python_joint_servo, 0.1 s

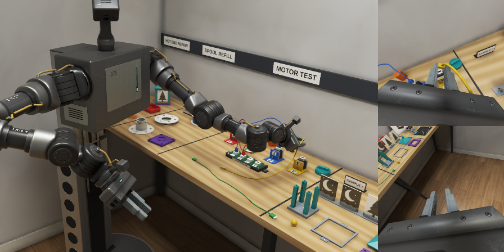R joints 106 84 -122 129 -27 -28 -77, 508 -406 995, 74 20 -64, 26 -97 0, 22. L joints 59 -9 -12 31 77 -30 149, 751 385 962, 40 82 -41, 66 -57 -49, 16. Torso joints 750. Base. Camera 1020 -1119 1615, -44 81 -38, 87 48 3
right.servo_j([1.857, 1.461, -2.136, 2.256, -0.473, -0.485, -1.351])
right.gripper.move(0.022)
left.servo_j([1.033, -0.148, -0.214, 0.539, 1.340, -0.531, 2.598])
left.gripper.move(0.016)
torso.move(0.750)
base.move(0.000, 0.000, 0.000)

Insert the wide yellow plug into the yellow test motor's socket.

right.servo_j([1.857, 1.461, -2.135, 2.257, -0.474, -0.486, -1.351])
left.servo_j([1.111, -0.145, -0.073, 0.414, 1.306, -0.550, 2.801])
left.gripper.move(0.000)
base.move(0.000, 0.000, -0.001)
